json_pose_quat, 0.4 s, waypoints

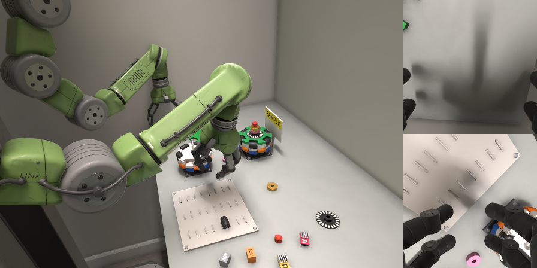R 414 -10 83, -15 24 -96, -71 65 27, 32, tips 18 -24 146, 18 24 146, -18 24 146, -18 -24 146. L 336 390 40, 0 0 -100, -100 -5 0, 122, tips 18 69 147, 18 -69 147, -18 -68 147, -18 69 147. Base. Camera 293 -544 513, 15 85 -51, 97 -24 -10
{"right": {"position": [0.414, -0.010, 0.083], "rotation": [0.021, 0.393, -0.909, -0.140], "gripper": 0.032, "thumb": [0.018, -0.024, 0.146], "index": [0.018, 0.024, 0.146], "middle": [-0.018, 0.024, 0.146], "ring": [-0.018, -0.024, 0.146]}, "left": {"position": [0.336, 0.390, 0.040], "rotation": [0.000, 0.723, -0.691, 0.002], "gripper": 0.122, "thumb": [0.018, 0.069, 0.147], "index": [0.018, -0.069, 0.147], "middle": [-0.018, -0.068, 0.147], "ring": [-0.018, 0.069, 0.147]}, "base": [0.000, 0.000, 0.000]}

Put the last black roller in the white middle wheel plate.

{"right": {"position": [0.403, -0.098, 0.068], "rotation": [0.079, 0.581, -0.810, -0.008]}, "left": {"position": [0.336, 0.390, 0.041], "thumb": [0.018, 0.068, 0.147], "index": [0.018, -0.068, 0.147], "middle": [-0.018, -0.069, 0.147]}}
